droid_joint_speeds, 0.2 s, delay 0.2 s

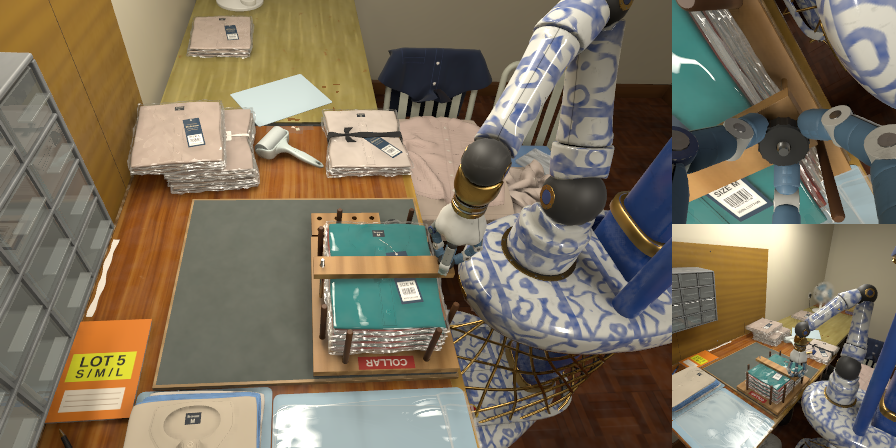R joints 91 28 115 145 148 -53 111, 292 44 162, 0 0 -100, -45 89 0, 25, tips 0 -20 146, 19 8 146, -17 13 147. Torso joints 500. Base. Camera 609 549 856, -12 -66 -74, -99 11 5

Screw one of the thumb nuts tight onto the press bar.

[0.01, -0.01, 0.01, 0.00, 0.01, 0.00, 1.20, 0.93, 0.000, 0.000, 0.000, 0.000, 0.000, 0.000, 0.000, 0.000, 0.000, -0.002, 0.000, 0.000, 0.00]
